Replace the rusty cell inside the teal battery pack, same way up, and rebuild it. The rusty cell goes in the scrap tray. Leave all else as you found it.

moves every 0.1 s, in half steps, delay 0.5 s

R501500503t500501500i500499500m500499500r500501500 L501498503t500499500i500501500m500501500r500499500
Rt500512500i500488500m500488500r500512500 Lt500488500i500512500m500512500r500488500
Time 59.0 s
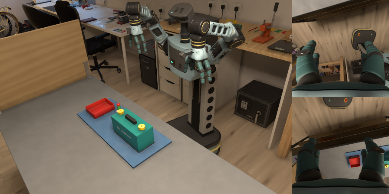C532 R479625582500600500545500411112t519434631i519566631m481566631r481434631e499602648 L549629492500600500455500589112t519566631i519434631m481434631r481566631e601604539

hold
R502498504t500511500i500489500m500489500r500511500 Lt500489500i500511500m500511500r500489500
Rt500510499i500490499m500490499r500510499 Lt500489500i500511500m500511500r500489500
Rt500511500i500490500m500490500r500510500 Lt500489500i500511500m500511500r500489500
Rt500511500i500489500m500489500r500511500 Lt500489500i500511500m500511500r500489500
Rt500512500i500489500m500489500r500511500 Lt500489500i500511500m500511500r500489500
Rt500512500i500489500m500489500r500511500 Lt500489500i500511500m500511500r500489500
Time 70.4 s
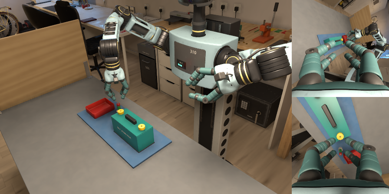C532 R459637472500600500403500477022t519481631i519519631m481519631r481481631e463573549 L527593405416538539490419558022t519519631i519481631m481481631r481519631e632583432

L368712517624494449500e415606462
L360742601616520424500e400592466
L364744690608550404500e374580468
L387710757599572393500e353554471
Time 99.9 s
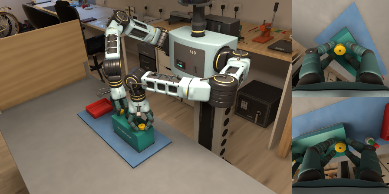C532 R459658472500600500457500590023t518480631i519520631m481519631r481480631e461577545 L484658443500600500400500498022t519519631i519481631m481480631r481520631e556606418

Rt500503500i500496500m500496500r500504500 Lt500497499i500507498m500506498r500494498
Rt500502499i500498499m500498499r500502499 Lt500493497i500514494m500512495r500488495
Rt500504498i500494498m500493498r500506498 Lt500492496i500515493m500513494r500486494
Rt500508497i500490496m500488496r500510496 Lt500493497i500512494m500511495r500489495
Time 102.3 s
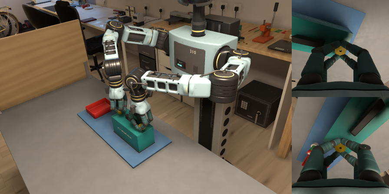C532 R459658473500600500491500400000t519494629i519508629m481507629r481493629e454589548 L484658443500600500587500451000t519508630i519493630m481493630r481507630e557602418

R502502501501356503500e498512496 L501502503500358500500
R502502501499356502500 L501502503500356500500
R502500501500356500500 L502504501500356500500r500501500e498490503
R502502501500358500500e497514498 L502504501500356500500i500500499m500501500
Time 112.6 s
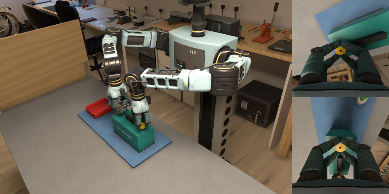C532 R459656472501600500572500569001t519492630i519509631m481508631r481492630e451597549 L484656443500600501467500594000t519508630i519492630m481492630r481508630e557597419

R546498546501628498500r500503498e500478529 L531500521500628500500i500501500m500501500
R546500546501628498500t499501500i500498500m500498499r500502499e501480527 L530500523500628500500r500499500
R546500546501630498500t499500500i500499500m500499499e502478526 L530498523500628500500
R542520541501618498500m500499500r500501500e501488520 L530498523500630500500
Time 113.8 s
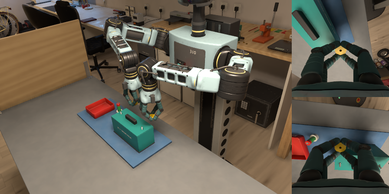C532 R475660488500600500568500427001t519492630i519509630m481508631r481492631e451589559 L496652451499600500599501516000t519508630i519492631m481492631r481508631e564599416

L510610507
Rr500502499 L505612503r500499499
Ri500499500r500501500 L503602502i500501500m500501500
R501500503m500499500 L502582501500500500500
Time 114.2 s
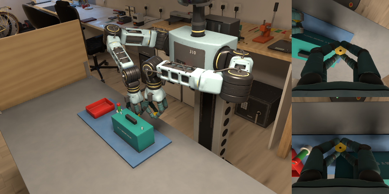C532 R475677488500600500564500423001t519492631i519509630m481508631r481492630e450596556 L501653455500600500583500444000t519508630i519492630m481492630r481508631e566601414

Rt499500500i500500501r500501500 L502562501
Rr500500499 L502540501i500500499r500499500
Rt500499500m500499500r500499500 L502522501m500500499
Lt500501500
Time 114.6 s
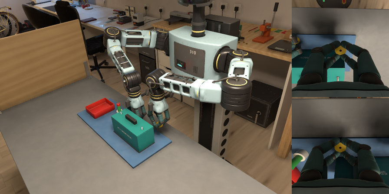C532 R475682488500600500564500423000t519492631i519509630m481508631r481493630e449599555 L503669456500600500564500423000t519508630i519492631m481492631r481508631e566608413

Lr500500501
Rm500500499 Lt500499500i500502499m500502499r500498499
Lt500496499i500506498m500506498r500494497
Li500497499m500508497r500503499
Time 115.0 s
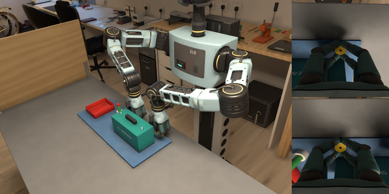C532 R475682488500600500564500423001t519492631i519509631m481508631r481493631e449599555 L503682456501600500564500423000t519508630i519492631m481492631r481508630e565614414

Rt499500500m500499500r500501500
Rt499501500i500498499m500498500r500503500 Lm500506498
Rt499502499i500497498m500497499r500503499 Li500497499m501503499r500503499
Lt499500500i500497499m501500500r500503499
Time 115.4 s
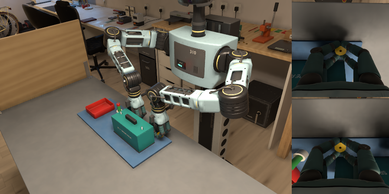C532 R475682488500600500564500423001t519492630i519509631m481508631r481492630e449599555 L503682456500600500564500423000t519508630i519492630m481492630r481508631e565614414

Rt500501500i500498499m500498499r500502499 Li500496500m501499500r500503499
Ri500499499r500501499 Li500495501m501499501r500505501
Rt500501500i500498499m500497499r500502499
hold
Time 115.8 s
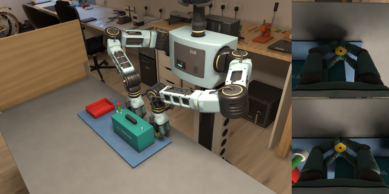C532 R475682489500600500564500423001t519492630i519509631m481508630r481493631e449599555 L503683456500600500564500423000t520506630i519490629m481496629r481511630e565615414

Ri500499500m500498500r500501500
Rt499500500m500499500
hold
Ri500499500
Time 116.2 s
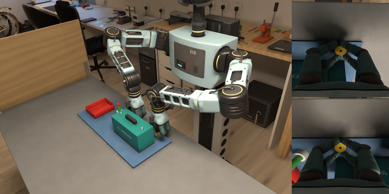C532 R475683489500600500564500423001t519492631i519509630m481508630r481493630e449599555 L503683456500600500564500423005t519507630i519485629m481494630r481515630e565614414

Rr500500499
Rt500499500m500499500
Ri500503499r500497499
hold
Rm500500499r500497499
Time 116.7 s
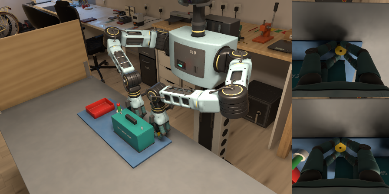C532 R475682489500600500564500423001t519492631i519509631m481508631r481492630e449599555 L503682456500600500564500423007t519507630i519484629m481494630r481517630e565614414

Ri500503499r500497499
Ri500504500r500497499
Rt500501500i500505500r500496500
Ri500505501m500499500r500494501
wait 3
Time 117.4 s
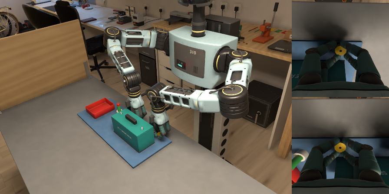C532 R475683489500600500564500423005t519491630i519512630m481508630r481489629e449599555 L503682456500600500564500423007t519507630i519484629m481494630r481517630e565614414

Ri500502500r500498500 Li500497500r500503500
R502498501i500499500m500500499r500501500 L502498501i500500499r500499500
R502484501t500498500i500502500m500502500r500499500 L502484501t500502500i500498500m500498500r500502500e497486501
R502466501t500495500i500503500m500505500r500497500 L502466501t500505500i500497500m500495500r500504500
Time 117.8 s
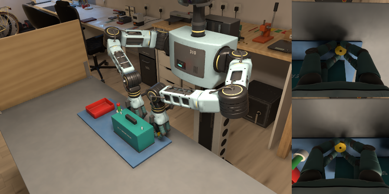C532 R475683489500600500564500423009t519492631i519517630m481508630r481484629e449599555 L503682456500600500564500423007t519507630i519484629m481494630r481517630e565614414

R502436501t500487500i500507500m500512500r500493500 L501436503t500513500i500492501m500486500r500508500
R498412503500496500500t500487500i500504500m500512500r500496501 L501410503t499514500i500494501m500485500r500504500
R481400507500472500500t500492500i500499500m500508500r500500501 L502388501i500499501r500499500
R462406513500444500500i500498501e501472542 L499378502500506500500t500504500i500502501m500495500
R439432519500412500500m500501501r500501501e497488547 L482384502500528500500t500500501r500498501
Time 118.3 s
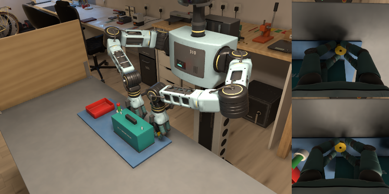C532 R475681489500600500564500423012t519491631i519519630m481510630r481482630e449599555 L503681456500600500564500423009t519508630i519482629m481493630r481518630e565614414

R424458523500394500500e495504547 L462400503500556500500i500501501
R414480527500382500500e493516543 L441434506498586499500
R413486525499378502500e493520539 L426466506498608499500
R413488525501376503500e494518537 L419488506500618500500
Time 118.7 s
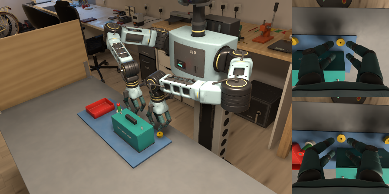C532 R474667489500600500570500429027t519478631i519522630m481521630r481478631e450594559 L503666456500600500564500423028t518522630i519477630m481479631r481522630e566608413

R416488525501380503500e496518531 L419496506500622500500
R424488523501390503500e497514522 L419496506499622502500
R436490520499408502500e499508516 L422498505501620503500
R459494514499440502500e499506509 L427498504501610503500
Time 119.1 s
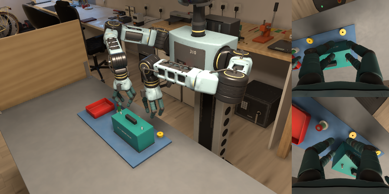C532 R461660493501600500598499482026t519479631i519521631m481521631r481479631e449593567 L496651456500600500535500406026t519521631i519479631m481478631r481521631e562601416

L440498503501592503500
R499498502501490503500 L463498501498560503500
R503498499 L483500500
L497500501499510502500
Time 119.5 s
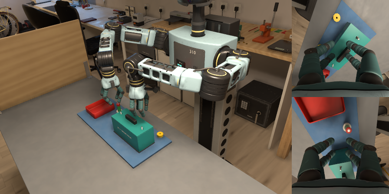C532 R446658497501600500588499548026t519479631i519521631m481521631r481479631e448596573 L482649457501600500465501406026t519521631i519479631m481478631r481521631e551602422

hold
L503500499
hold
hold
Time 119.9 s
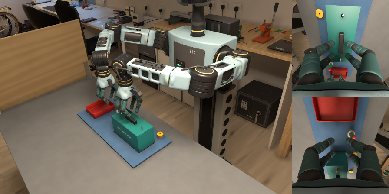C532 R442658498500600500577500564026t519479631i519521631m481521631r481479631e448597575 L472649458501600500424501434026t519521631i519479631m481478631r481521631e542603429

hold
hold
R506498499 L504500498
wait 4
Rt499488501i500512500m500512500r500488500 L504520501r500501500
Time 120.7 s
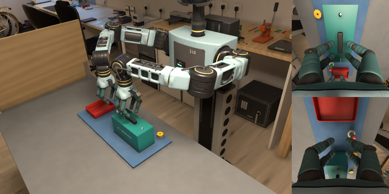C532 R442658498500600500577500564026t519479631i519521631m481521631r481479631e448597574 L471649458501600500423501436026t519521631i519479631m481478631r481521631e542603429

Rt499476501i500524500m500524500r500476500 L507542500499498502500
Rt500476500i500524500m500524500r500476500 L507556500
L506550499
Rt500494499 L503534499
Le500504500
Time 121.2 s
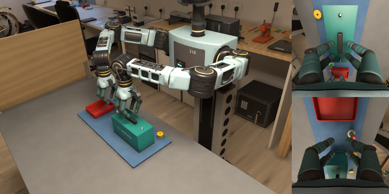C532 R443657498500600500577500564027t519478631i519521631m481521631r481479631e448597574 L472649458501600500423501436026t519521631i519479631m481478631r481521631e542603429

hold
hold
hold
hold
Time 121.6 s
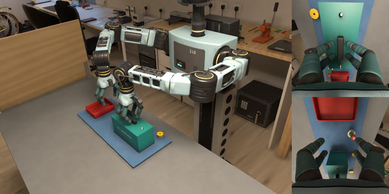C532 R443657498500600500577500564074t519454631i519545632m481545632r481455632e448597574 L472658457500600500424500435026t519521631i519479631m481478631r481522631e543607428

hold
Lt500495500i500505500m500504501r500494500
hold
Lt500495500i500505500r500494500
Lt500495500i500505500m500505500r500494500
Lt500495500i500505500m500506500r500494500
Lt500495500i500505500m500506500r500494500
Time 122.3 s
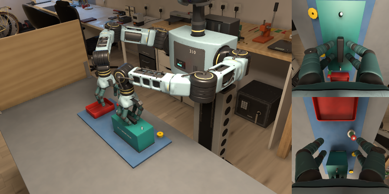C532 R443657498500600500577500564077t518453631i519546631m481546632r481454631e448597574 L472659458500600500424500435026t519521631i519479631m481478631r481522631e543607428

Lt500500499i500500499m500503500r500499500
Lt500486493i500521490m500520490r500479489
Lt500473484i500538474m500538474r500462473
Lt500466476i500547459m500546459r500453457
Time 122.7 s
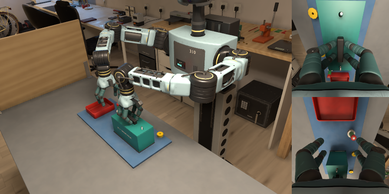C532 R443657498500600500577500564077t518453631i519546631m481546631r481454631e448597574 L472659458500600500424500435015t519516631i519484631m481482631r481516631e543607428

L504490501t500467478i500546461m500545461r500454459
L504474501
L504458501m500545461
L503444499
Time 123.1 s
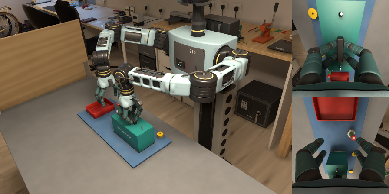C532 R443657498500600500577500564077t518453631i519546631m481546632r481454631e448597574 L472659458500600500424500435010t519513631i519486631m481486631r481513631e543607428

L503428499
L503412499
L502398501e496452517
L504394501e497448519
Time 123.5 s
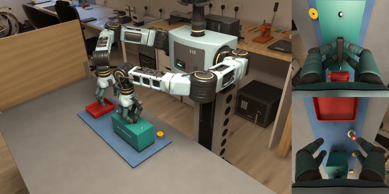C532 R443658498500600500577500564077t518453631i519546631m481546632r481454631e448597574 L472657457500600500424500436009t519512630i519487630m481487631r481512631e543607428

R512498486 L518402488e510454507
R531498461 L544422467e532470481
R553498432 L572448440e560486454
R569498409 L595474417e591492436
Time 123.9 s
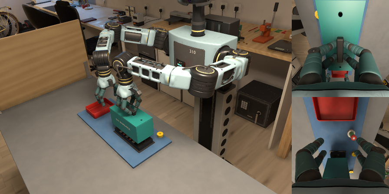C532 R443657498500600500577500564077t518453631i519546631m481546631r481454631e448597574 L472645457500600500424500435009t519512630i519487630m481487631r481512631e543602429

R577498397 L608492404e610492434
R578498396 L615498401e619498438
R579500397 L615500404501502498500e618510447
R578500398 L615500404e620520455
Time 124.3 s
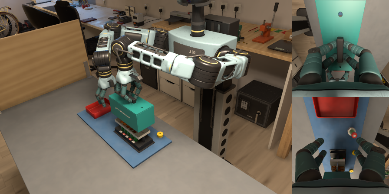C532 R445657495500600500577500564077t518453631i519546631m481546631r481454631e448597572 L475630455500600500424500436009t519512630i519487630m481487631r481512631e544594429

R573500402 L614504406e617524466
R567498412 L613508405e613526475
R551498435 L600526416e605530484
R529498464 L582554432t500469480m500545460
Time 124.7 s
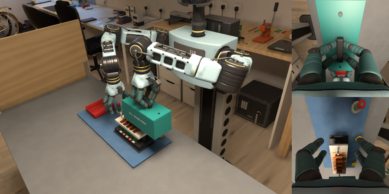C532 R457657477500600501577500564077t518453631i519546631m481546631r481454631e450595556 L493628439499600500424499435009t519512630i519487630m481487631r481512631e561593418

R511498488 L556582456
L531602480
L511606495
L503604502
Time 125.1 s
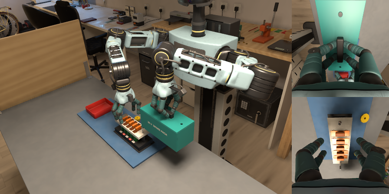C532 R469657461500600501577500564077t518453631i519546631m481546631r481454631e457595538 L512629422499600501423500436009t519512630i519487630m481487631r481512631e582596412

L501580503
L503546502
hold
hold
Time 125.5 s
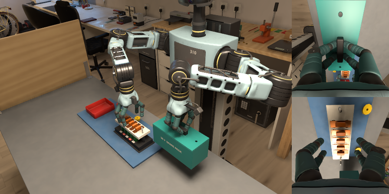C532 R472657457500600500577500564077t518453631i519546631m481546631r481454631e459596533 L521643414500600500423500436009t519512630i519487630m481487631r481512631e595603410

hold
hold
hold
hold
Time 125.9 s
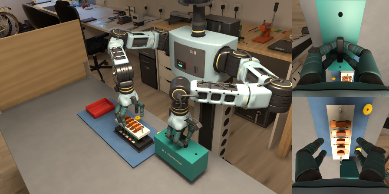C532 R472657457500600500577500564077t518453631i519546631m481546631r481454631e459596533 L521656414500600500423500436009t519512630i519487630m481487631r481512631e597608410

hold
L499496504
R498500506 L498496506
R497500508 L496496507
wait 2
R501498503
hold
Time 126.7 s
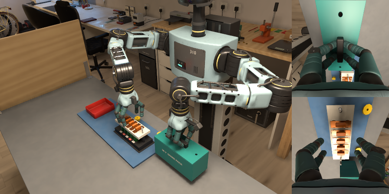C532 R472657457500600500577500564077t518453631i519546631m481546631r481454631e459596533 L521656414500600500423500436009t519512630i519487630m481487631r481512631e597608410

hold
R501520503
R501540506
R501556506
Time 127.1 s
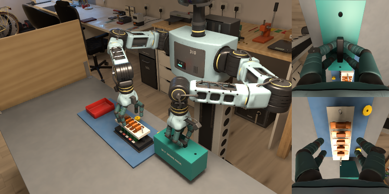C532 R471658458500600500577500564077t518453631i519546631m481546631r481454631e459596534 L520656415500600500423500436009t519512630i519487630m481487631r481512631e597608410

R501556506500498500500
R501540506
hold
Lt500469481i500546460m500545459
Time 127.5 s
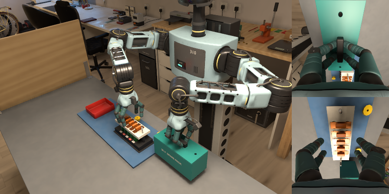C532 R471659458500600500577500564077t518453631i519546631m481546631r481454631e459596533 L520656415500600500423500436009t519512630i519487630m481487631r481512631e597608410

hold
hold
hold
hold
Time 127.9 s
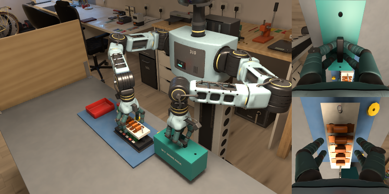C532 R471668458500600500576500565077t518453631i519546631m481546631r481454631e458600533 L520656415500600500423500436009t519512630i519487630m481487631r481512631e597608410

Rt500505500i500496500m500496500r500504500
hold
Rt500505500
Rt500505500i500496500m500496500r500504500
Rt500505500i500496500m500496500r500504500
Rt500505500i500496500m500496500r500504500
Rt500499500i500496500m500496500r500504500
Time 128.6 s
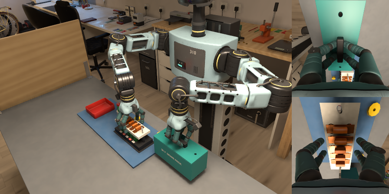C532 R471668458500600500576500565074t518455631i519545631m481545631r481455631e458601533 L520656415500600500423500436009t519512630i519487630m481487631r481512631e597608410

Rt500499500i500500499m500496500r500504500
Rt500507499i500490499m500490499r500510499
Rt500524496i500468493m500468493r500533493
Rt500537489i500449480m500449479r500552479
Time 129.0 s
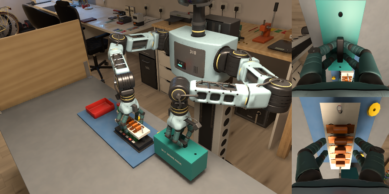C532 R471668458500600500576500565064t518460631i519541631m481541631r481459631e458601533 L520656415500600500423500436009t519512630i519487630m481487631r481512631e597608410

R501498503t500540486i500444473m500444472r500556472
R501494503
R501484503t500538487r500554473 L502496504
R502470504498500499500e503484499
R502452504e503476502
R501440503e505472503
R501430503e507472500
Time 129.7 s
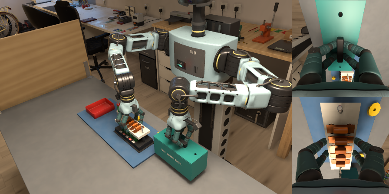C532 R471668458500600500576500565059t518463630i519538631m481538631r481463631e458601533 L520656415500600500423500436009t519512630i519487630m481487631r481512631e597608410

R485438514500520500500e500474514
R456458533500554500500e488478533
R426478552500588500500 Lt500470482m500545458r500454459
R410490562501606498500
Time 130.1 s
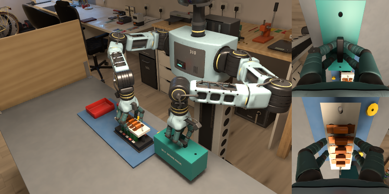C532 R471664458500600500576500565058t518463630i519538631m481538631r481463631e458599533 L520656415500600500423500436009t519512630i519487630m481487631r481512631e597608410

R406494567501614498500
R407494565501614498500e479492556
R407494565502616501500e484490556
R409494564502614501500e487490552
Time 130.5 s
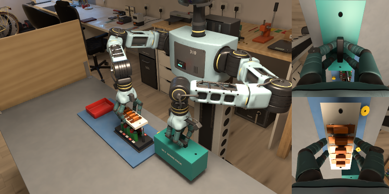C532 R469654459500600500583500556058t518464630i519538631m481538631r481463631e458594536 L521656415500600500423500436009t519512630i519487630m481487631r481512631e597608410

R413506562500608500500e487498547
R421526556500596500500
R442552543500572500500 L501498503
R469578525500542500500
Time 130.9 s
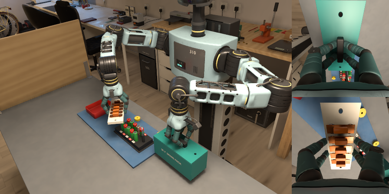C532 R454653470501600499600499495058t518464630i519538631m481538631r481463631e453593547 L520656415500600500423500436009t519512630i519487630m481487631r481512631e597608410

R489594509
R499602504
R502594501e495538482
R503580502e498530482
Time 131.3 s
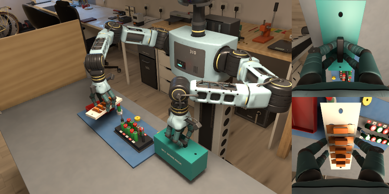C532 R438654480500600499577499436058t518464630i519538631m481538631r481463631e451592556 L520656415500600500423500436009t519512630i519487630m481487631r481512631e597608410

R503560502
R502544504500500500500
R502528504
R501514503
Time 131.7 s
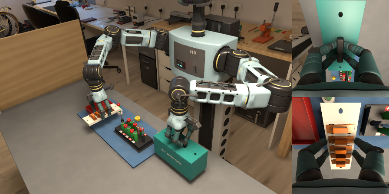C532 R434669483500600499564499423058t518464630i519538631m481538631r481463631e449598557 L520656415500600500423500436009t519512630i519487630m481487631r481512631e597608410

hold
hold
hold
R501502503t500529492i500455484m500454483r500544484
